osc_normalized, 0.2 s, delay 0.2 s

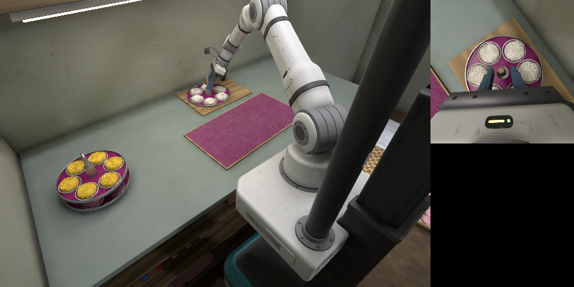R 742 -119 870, 26 46 -85, 87 -49 1, 37. Base. Camera -183 499 1469, 61 -42 -67, -60 -80 -4

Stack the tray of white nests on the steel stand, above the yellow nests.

[-0.005, 0.000, -0.022, 0.000, 0.000, 0.000, 0.33, 0.000, 0.000, 0.000]
